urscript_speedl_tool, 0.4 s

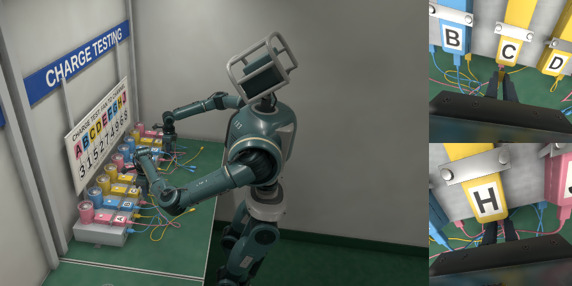R -194 1021 1521, 0 100 1, 12 -1 99, 15. L -245 972 1093, 1 100 0, 11 -1 99, 11. Base. Camera 1068, 3 53 85, 100 -6 0

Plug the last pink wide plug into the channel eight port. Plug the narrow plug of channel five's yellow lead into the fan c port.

speedl(in_tool([0.001, 0.000, -0.001, 0.01, -0.02, 0.02]), a=5) # right
rq_move(255) # right
speedl(in_tool([0.007, 0.002, 0.000, 0.01, 0.03, 0.00]), a=5) # left
rq_move(254) # left
set_base([0.000, 0.000, 0.000])
